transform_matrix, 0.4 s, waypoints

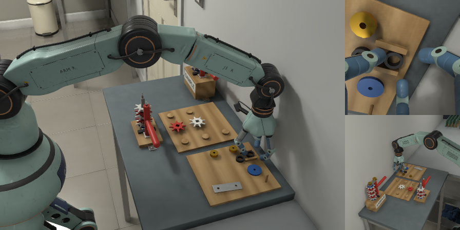R 639 -162 26, 1 0 -100, 99 -17 1, 46, tips 0 -32 146, 27 15 147, -26 15 146. Base. Camera 172 -846 771, 23 76 -61, 96 -29 0
matrix: 0.169 0.986 0.009 0.639 0.986 -0.169 0.001 -0.162 0.003 0.008 -1.000 0.026; gripper: 0.046; thumb: 0.000 -0.032 0.146; index: 0.027 0.015 0.147; middle: -0.026 0.015 0.146
base: 0.000 0.000 0.000

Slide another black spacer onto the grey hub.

matrix: 0.169 0.986 0.009 0.639 0.986 -0.169 0.002 -0.162 0.003 0.009 -1.000 0.026; gripper: 0.035; thumb: 0.000 -0.026 0.146; index: 0.021 0.013 0.147; middle: -0.022 0.013 0.147
